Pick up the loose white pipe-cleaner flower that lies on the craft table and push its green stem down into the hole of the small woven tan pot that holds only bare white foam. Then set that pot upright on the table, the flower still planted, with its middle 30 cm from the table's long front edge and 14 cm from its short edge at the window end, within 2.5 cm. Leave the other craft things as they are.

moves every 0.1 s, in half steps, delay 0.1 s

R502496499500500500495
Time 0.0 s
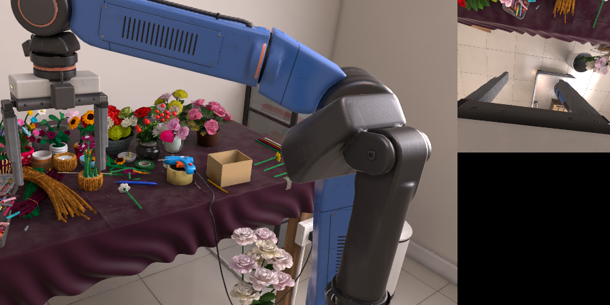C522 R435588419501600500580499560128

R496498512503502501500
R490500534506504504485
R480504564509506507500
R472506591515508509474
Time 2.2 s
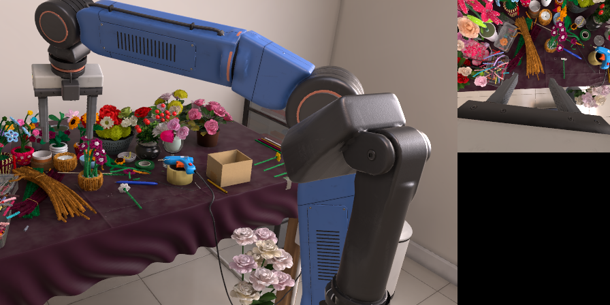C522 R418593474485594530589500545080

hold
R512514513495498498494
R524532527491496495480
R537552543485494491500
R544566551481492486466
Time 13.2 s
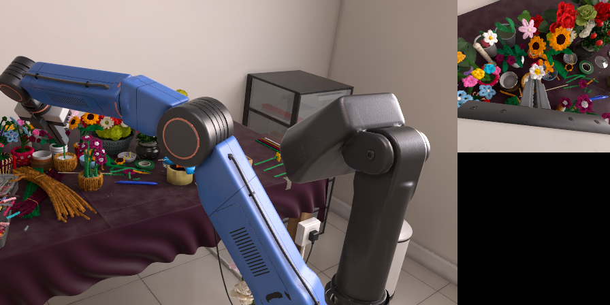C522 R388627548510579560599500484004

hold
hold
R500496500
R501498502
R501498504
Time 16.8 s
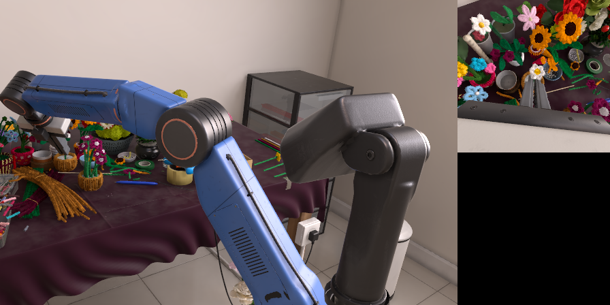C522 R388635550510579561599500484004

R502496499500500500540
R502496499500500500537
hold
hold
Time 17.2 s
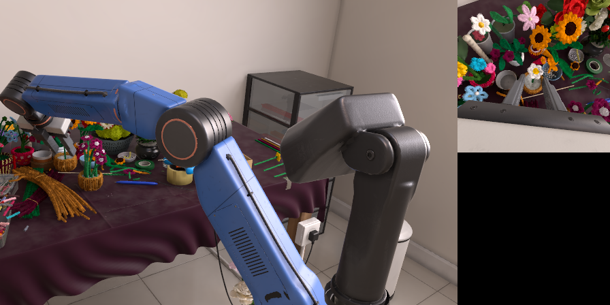C522 R388635550510579561599500484044

hold
R502494499500500500511
R506492498497508503500
R510488498491516506510
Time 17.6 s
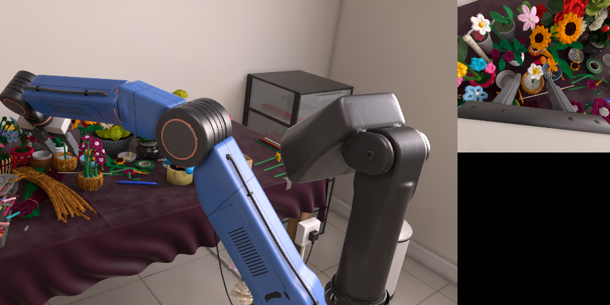C522 R388635550510579561599500484067

R513482499489522509500
R513478501486526512506
R513476501486528512500
R512480502486530512500
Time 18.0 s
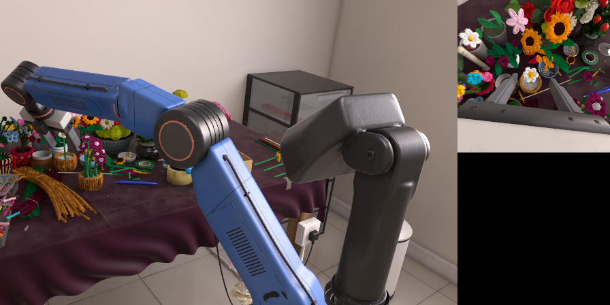C522 R390633550513584553595504470083

R508486499486530512500
R506490500486532512500
R505492496486532512500
R502498495485530510500
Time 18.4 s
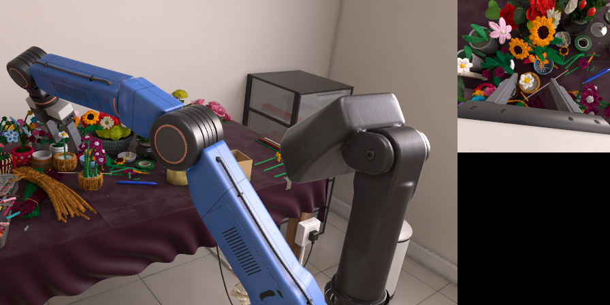C522 R391630550516590540585508448083

R504496494485530510500
R502498495485532510500
R501498493485532510500
R499502492485532510500
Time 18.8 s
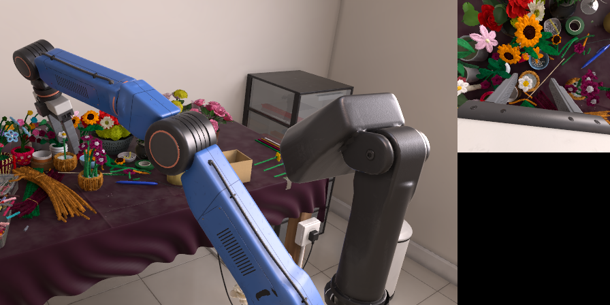C522 R391630549516595526570508429083

R500504494485532510500
R498506494487532510500
R494510500487530512500
R490512506487530512500
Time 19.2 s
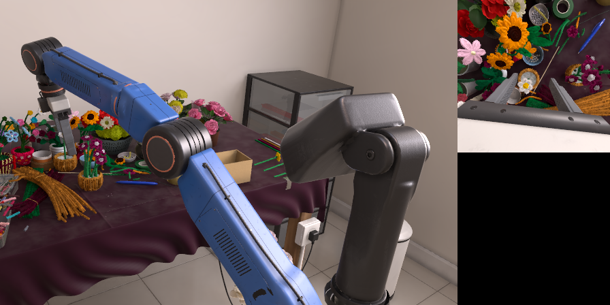C522 R391632548513598513551504414083

R489514511489526511500
R489516511492520507500
R494504507495512504500
hold
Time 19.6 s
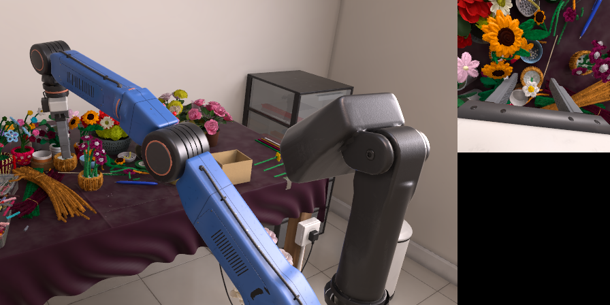C522 R388635549507600503534501406083

hold
hold
R500508500
R499520498501500502497
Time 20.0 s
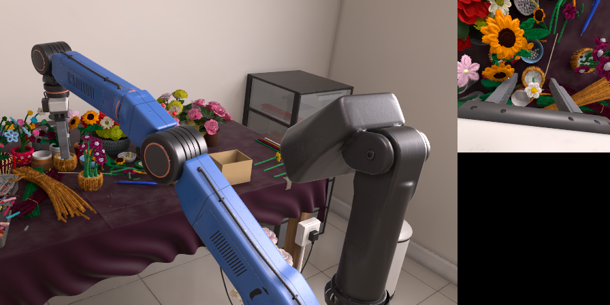C522 R388636550507600502532500405083

R499528498
R500526500
R503524501
R504514499
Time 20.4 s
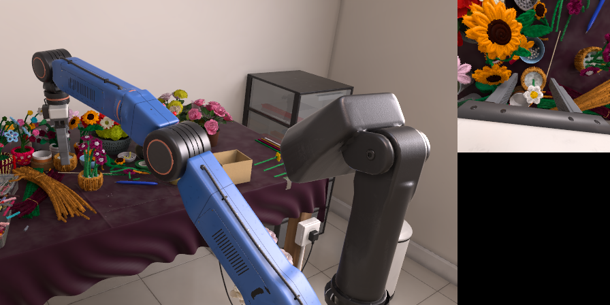C522 R388642550507600502532500405080

R502512499499500498484
hold
R502506499497500499500
hold
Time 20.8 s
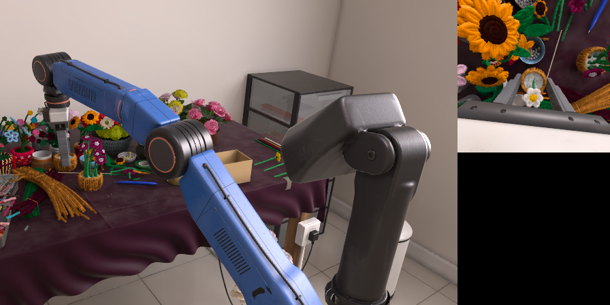C522 R388643550506600504532501405064

R502494499
R499472498498498501500
R501438493497496503500
R507404486498496505500
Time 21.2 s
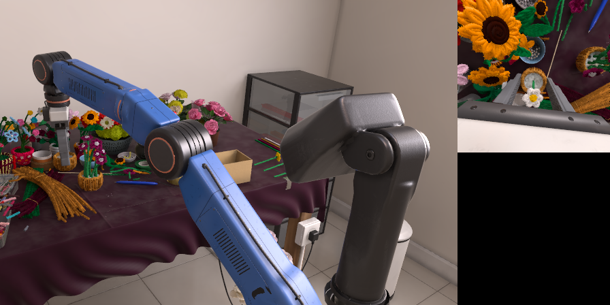C522 R387641550506600503532501405065

R516392481498496505500
R524390475
R537396470499498503500
R548402464
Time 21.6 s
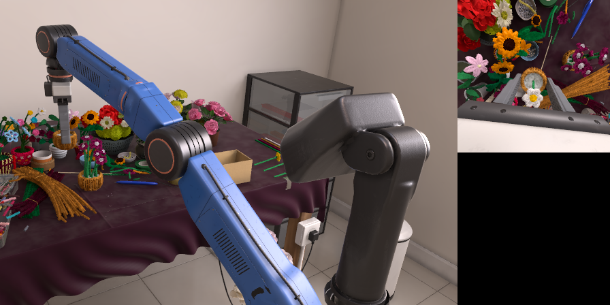C522 R390620547502600502535501406065

R560404461
R566418460
R578424462
R585430466502500499500
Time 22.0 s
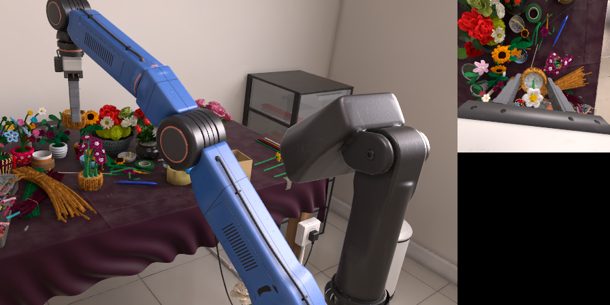C522 R402602539501600501535501406065

R593438473501500497500
R600448481500500496500
R604458495500502496500
R606464511
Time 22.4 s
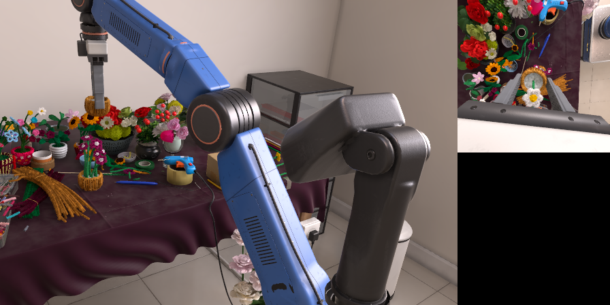C522 R421589534503600502535501406065

R604474529501502497500
R601482543500502496500
R595490554
R592498562
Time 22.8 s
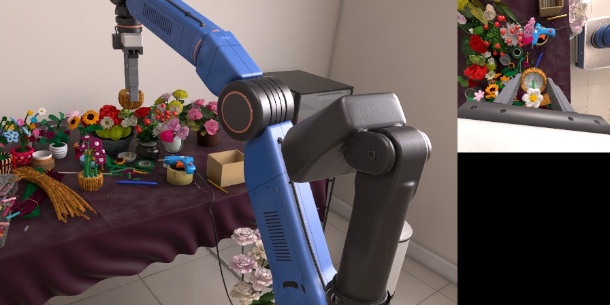C522 R443584539504600502534501406065

R589504566501500497500
R586510569
R584514570
R582516570501500497500
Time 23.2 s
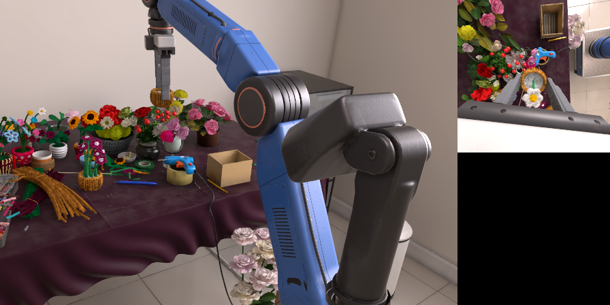C522 R462586553506600502534500406065

R581520569
R581526569
R583528566
R581532562501502497500
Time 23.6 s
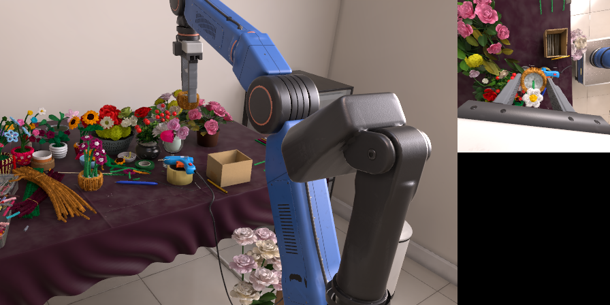C522 R480591568506600502534499406065

R583536557
R585538556
R584538554
R582542553
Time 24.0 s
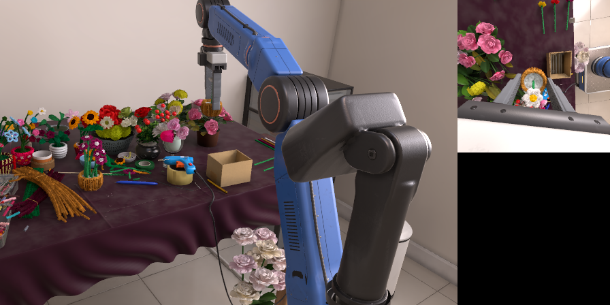C522 R498599582507600501533499406065

R580546554
R579548557
R574550561502502499500
R567550566
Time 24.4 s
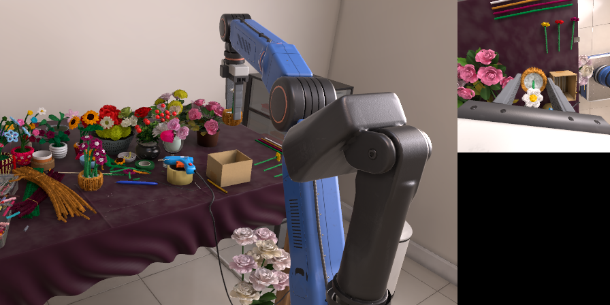C522 R515610594507600501533499406065

R559550571
R549550579
R538550584501500497500
R527550588
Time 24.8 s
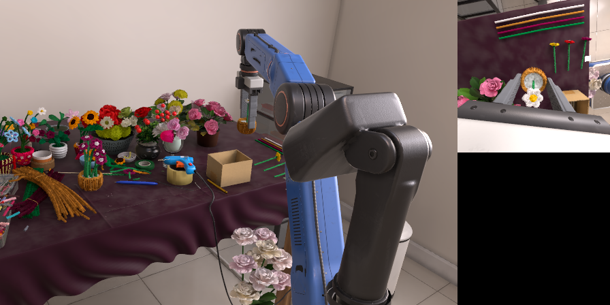C522 R528622609507600501532499405065

R518554588
R511556580
R502550559503500501500
R501538534
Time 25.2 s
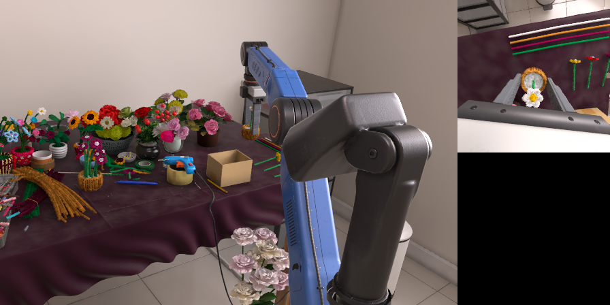C522 R532634628508600501532499405065

R501520513
hold
hold
hold
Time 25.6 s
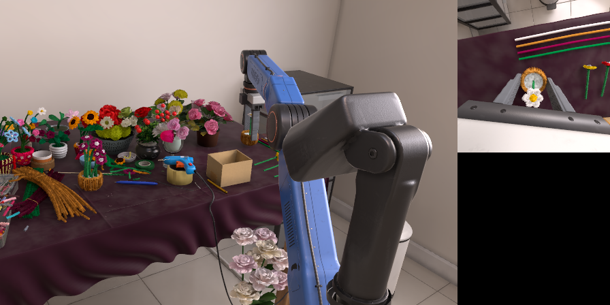C522 R532641633507600502532500405065

R499496498
hold
R497494497
R496494495
hold
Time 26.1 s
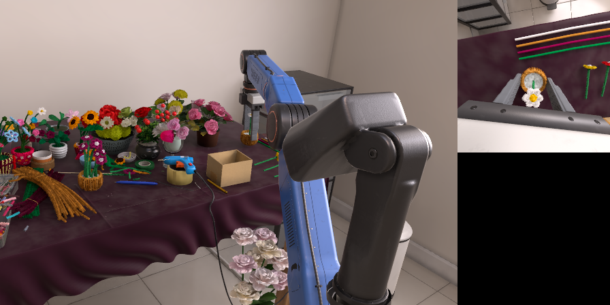C522 R532641633507600502532500405065

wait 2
R499496498
R499500498
R499504498
R501504497
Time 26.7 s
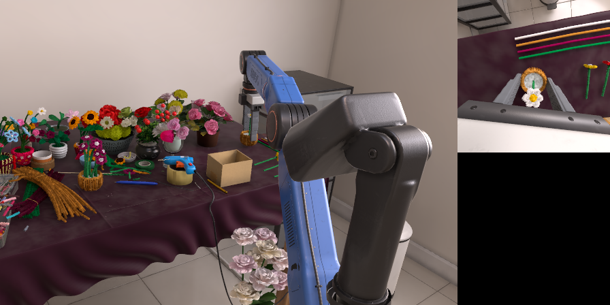C522 R532641633507600502532500405065

R501504497
R501504497
R499506498
R499494498
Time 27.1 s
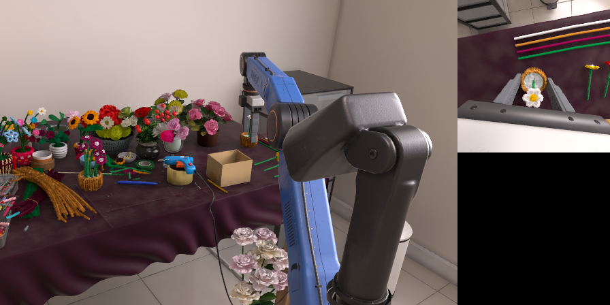C522 R532643633507600502532500405065

hold
hold
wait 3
R499496498500500500522
hold
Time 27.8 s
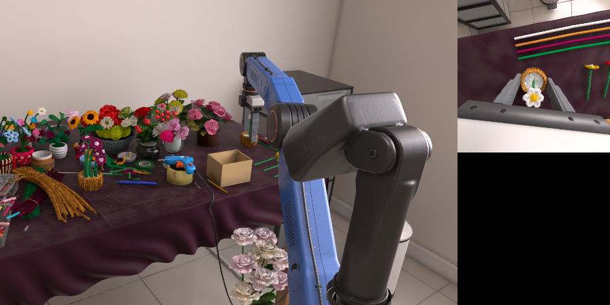C522 R532643633507600502532500405065

hold
hold
hold
hold
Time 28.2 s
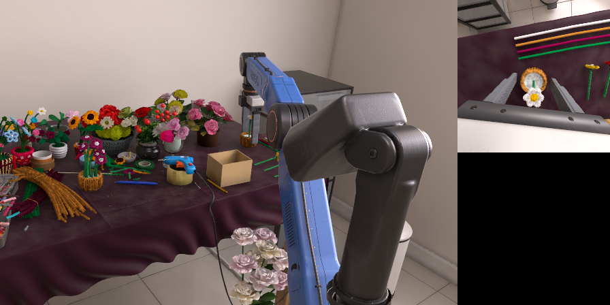C522 R532643633507600502532500405087

R499486496500500500509
R499466496
R497444493
R497426488
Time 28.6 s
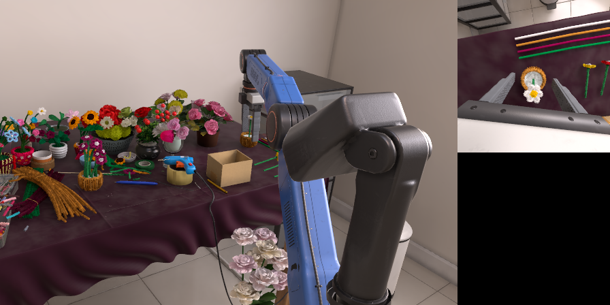C522 R532639633507600502532500405096

R496416480501500502503
R497412475
R498412468
R499420460
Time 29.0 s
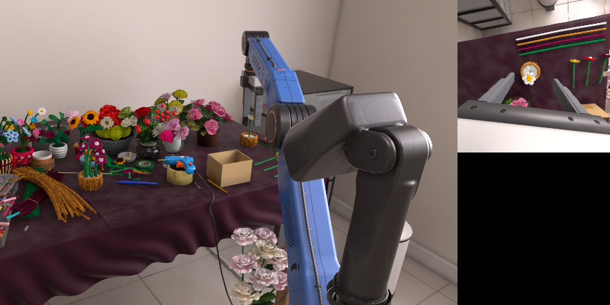C522 R531622629506600502532500405099

R501428454
R502442462
R502460473
R499482487
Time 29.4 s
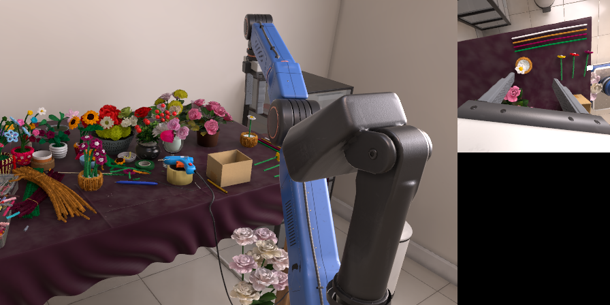C522 R532609621506600502532500405099

R500492494
hold
hold
hold
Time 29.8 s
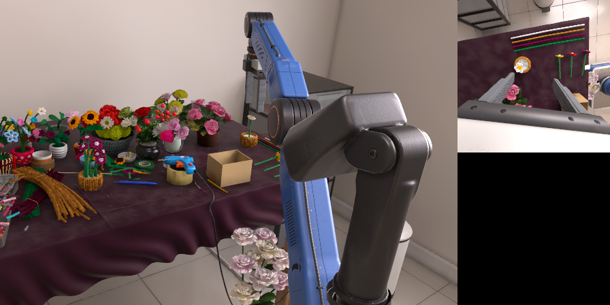C522 R532608620506600502532500405099

hold
hold
hold
hold
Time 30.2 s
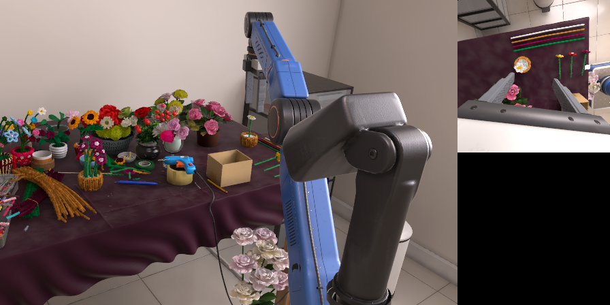C522 R532608620506600502532500405099

done
